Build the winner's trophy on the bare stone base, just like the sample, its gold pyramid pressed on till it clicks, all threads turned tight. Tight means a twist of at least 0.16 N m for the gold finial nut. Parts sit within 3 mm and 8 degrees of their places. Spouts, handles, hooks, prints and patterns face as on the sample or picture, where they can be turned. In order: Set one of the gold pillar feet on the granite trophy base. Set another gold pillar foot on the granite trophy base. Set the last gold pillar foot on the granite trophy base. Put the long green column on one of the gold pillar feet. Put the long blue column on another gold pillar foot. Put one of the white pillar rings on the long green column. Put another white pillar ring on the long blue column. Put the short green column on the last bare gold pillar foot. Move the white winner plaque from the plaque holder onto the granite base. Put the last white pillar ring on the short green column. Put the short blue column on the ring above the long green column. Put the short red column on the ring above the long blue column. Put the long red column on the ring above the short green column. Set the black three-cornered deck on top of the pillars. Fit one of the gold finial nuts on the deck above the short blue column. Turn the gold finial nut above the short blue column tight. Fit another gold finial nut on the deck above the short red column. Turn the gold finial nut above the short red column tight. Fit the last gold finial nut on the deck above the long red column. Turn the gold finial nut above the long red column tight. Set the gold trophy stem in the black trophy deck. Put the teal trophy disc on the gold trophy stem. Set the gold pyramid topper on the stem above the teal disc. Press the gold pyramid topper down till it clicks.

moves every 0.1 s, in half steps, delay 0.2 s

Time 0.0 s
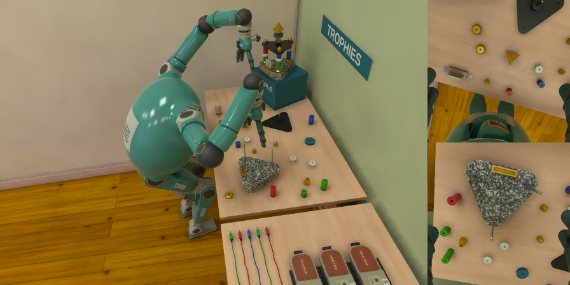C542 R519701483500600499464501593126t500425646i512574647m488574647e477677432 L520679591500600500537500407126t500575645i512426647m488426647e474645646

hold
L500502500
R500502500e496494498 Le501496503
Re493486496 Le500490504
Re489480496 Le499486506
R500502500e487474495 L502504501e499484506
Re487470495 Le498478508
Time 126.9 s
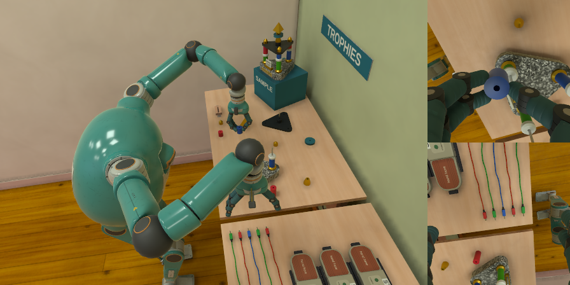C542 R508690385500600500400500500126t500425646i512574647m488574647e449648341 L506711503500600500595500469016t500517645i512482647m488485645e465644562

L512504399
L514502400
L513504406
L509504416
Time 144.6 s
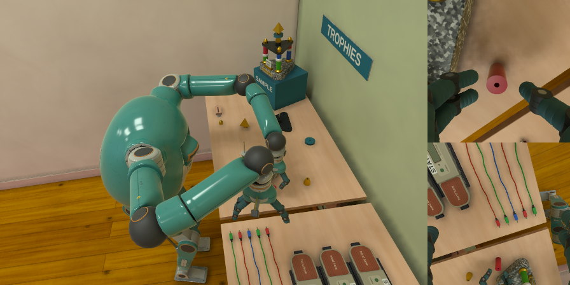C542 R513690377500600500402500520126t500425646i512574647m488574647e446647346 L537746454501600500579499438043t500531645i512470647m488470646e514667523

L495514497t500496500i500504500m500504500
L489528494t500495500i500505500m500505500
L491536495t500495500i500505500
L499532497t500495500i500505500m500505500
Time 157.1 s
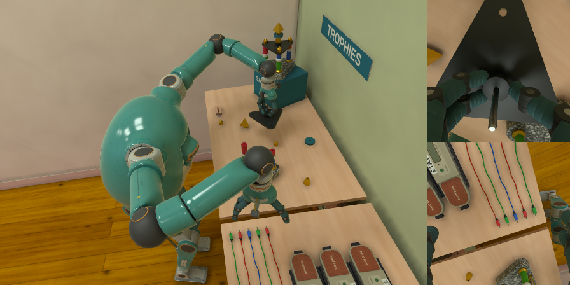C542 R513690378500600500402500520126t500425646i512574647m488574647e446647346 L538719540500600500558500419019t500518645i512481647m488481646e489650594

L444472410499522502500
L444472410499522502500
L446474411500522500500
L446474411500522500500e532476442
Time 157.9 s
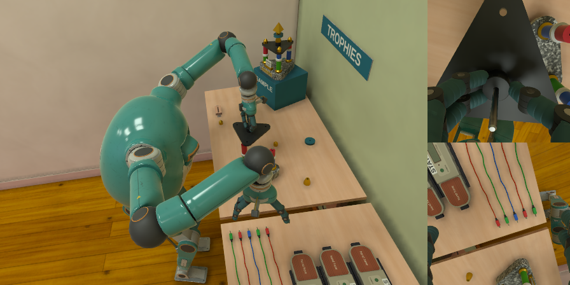C542 R513690377500600500402500520126t500425646i512574647m488574647e446647346 L513708500500600501528500404019t500518645i512481647m488481646e502641571

L454516427500520500500
L470526451499516502500
L486530476499510502500
L494520494
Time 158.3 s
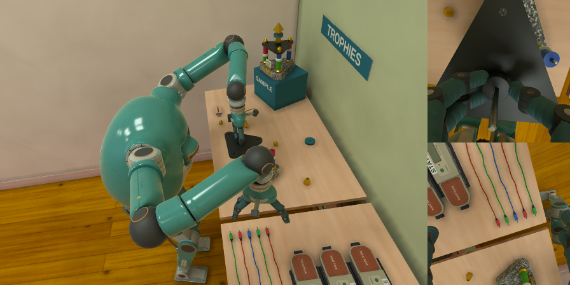C542 R513690377500600500402500520126t500425646i512574647m488574647e446647346 L502710483500600500512500401019t500518645i512481647m488481646e507641556

hold
L500498500
hold
L504498500
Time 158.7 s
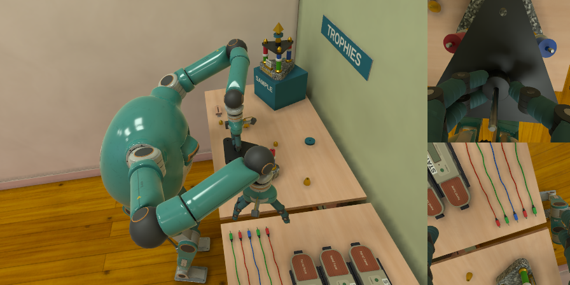C542 R513690378500600500402500520126t500425646i512574647m488574647e446647346 L501713482500600500509500400019t500518645i512481647m488481646e508642555

L515498501
L529498502500498500500
L544498503e498498504
L554496505501496498500e499500502
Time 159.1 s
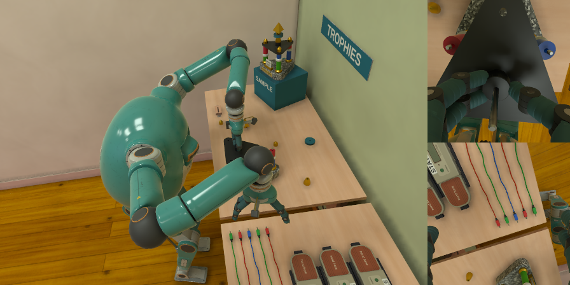C542 R513690377500600500402500520126t500425646i512574647m488574647e446647346 L503713482500600500510500400019t500518645i512481647m488481646e509643555

L557496504e501504503
L550498505501498498500
L538498502
L527500501500498500500
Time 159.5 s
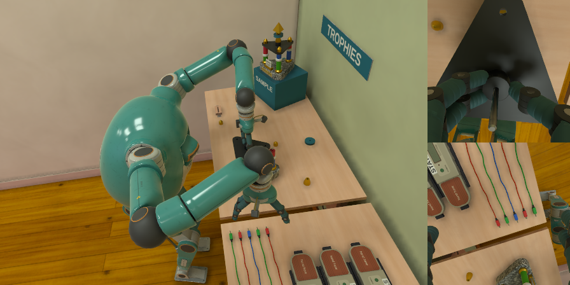C542 R513690377500600500402500520126t500425646i512574647m488574647e446647346 L515713483500600500512500401019t500518645i512481647m488481646e509644556

L513504501
L502508501
L498508499
L500508500
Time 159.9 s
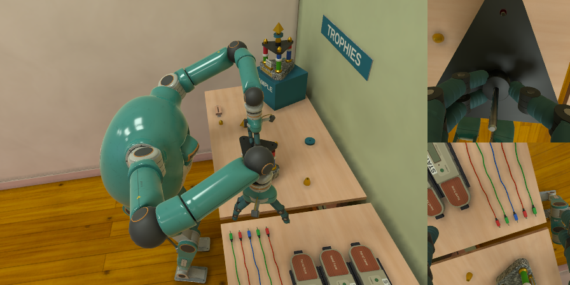C542 R513690377500600500402500520126t500425646i512574647m488574647e446647346 L520714483500600501513501401019t500518645i512481647m488481646e509645556

L500506500
L500506500
hold
hold
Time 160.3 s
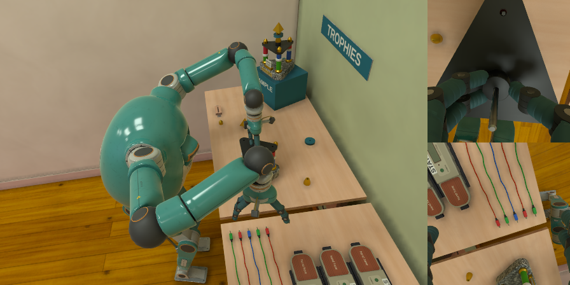C542 R513690377500600500402500520126t500425646i512574647m488574647e446647346 L520716483500600501513501401019t500518645i512481647m488481646e510646555

hold
L500504500
L500510500
L500514500
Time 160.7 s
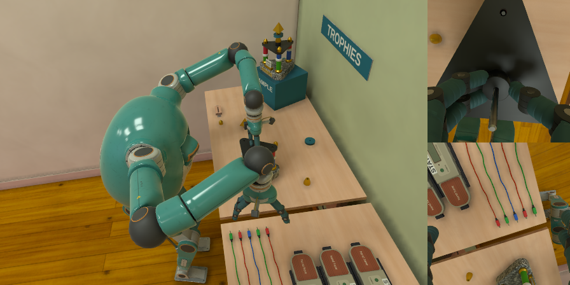C542 R513690377500600500402500520126t500425646i512574647m488574647e446647346 L520717483501600501513500401019t500518645i512481647m488481646e510647555

L500512500
hold
hold
hold
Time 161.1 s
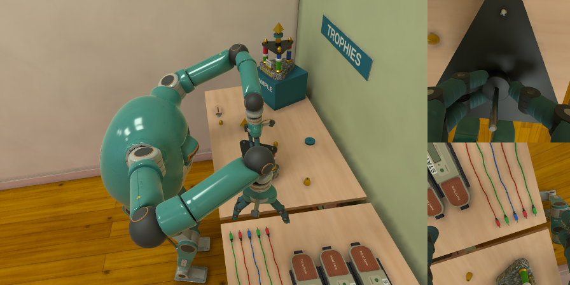C542 R513690377500600500402500520126t500425646i512574647m488574647e446647346 L520720483500600501513501401019t500518645i512481647m488481646e510648555

L498502499
hold
L499502502
hold
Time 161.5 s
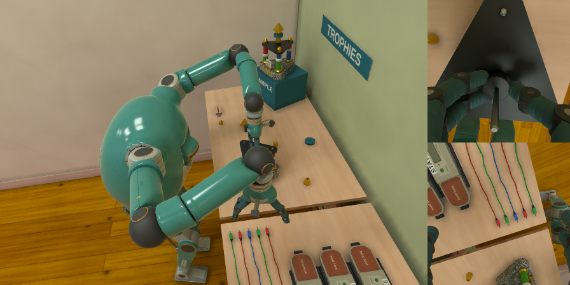C542 R513690377500600500402500520126t500425646i512574647m488574647e446647346 L520720483501600501513501401019t500518645i512482647m488481646e510648555

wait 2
Lt500487495i500511496m500510496
L500498500t500499500i500501500m500501500
Lt500501500i500499500m500499500
Lt500502500i500497500m500497500
L500498500t500503500i500496500m500496500
Lt500508500i500492500m500492500
L500496500t500508500i500491500m500491500
L500492500i500495500m500495500
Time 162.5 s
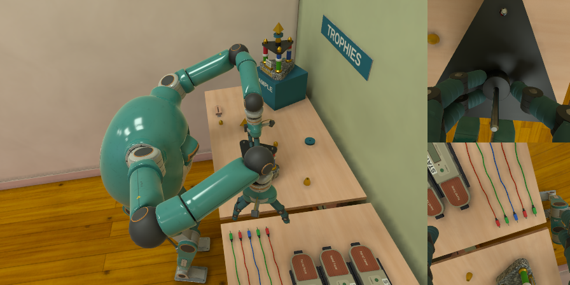C542 R513690377500600500402500520126t500425646i512574647m488574647e446647346 L520720483500600501513501401027t500522646i512478647m488477646e510648555

L500476500m500499500
L500460500
L500438500500496500500
L502422505500494500500
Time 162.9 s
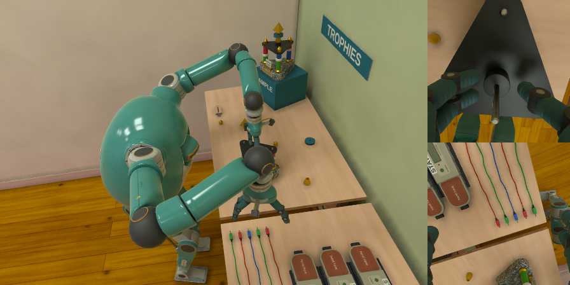C542 R513690377500600500402500520126t500425646i512574647m488574647e446647346 L520716483500600501513501401041t500529646i512471647m488471647e509646556

L503420527500492500500e478458524
L503434552500492500500
L505474574500492500500
L506518588502492501500
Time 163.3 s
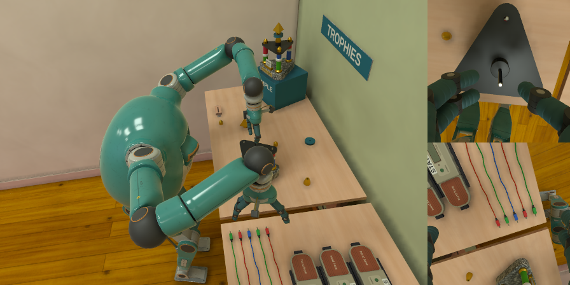C542 R513690377500600500402500520126t500425646i512574647m488574647e446646346 L520700487501600500518500402040t500529646i512471647m488472647e504638562

L508544589502492501500
L506558581500492500500
L504572568500492500500
L505582557500492500500e482532545
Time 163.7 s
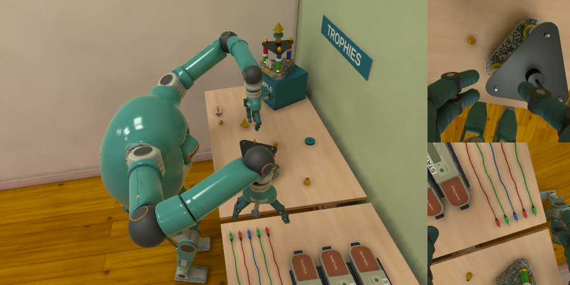C542 R513690378500600500402500520126t500425646i512574647m488574647e446647346 L522704505500600501524500403040t500529646i512471647m488472647e499643578

L505588546500492500500e488530530
L500592537500492500500
L501594528500492500500
L500600521500490500500
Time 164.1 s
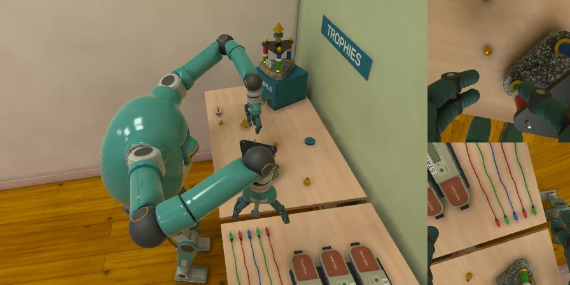C542 R513690378500600500402500520126t500425646i512574647m488574647e446647346 L523722517500600500530500405040t500529646i512471647m488472647e496651586

L500592512498492499500
L501582507498494499500e511538497
L501564503500494500500e512524491
L500544500e509520491
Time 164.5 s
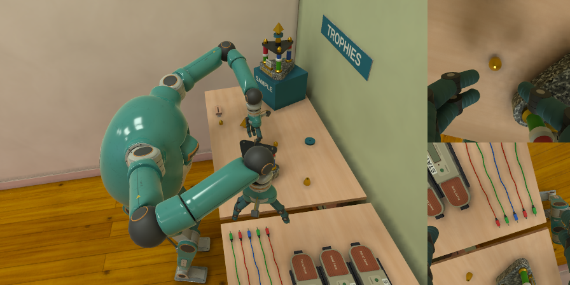C542 R513690378500600500402500520126t500425646i512574647m488574647e446647346 L523743521500600500536500407040t500529646i512471647m488472647e498660587

L500520500
hold
hold
hold
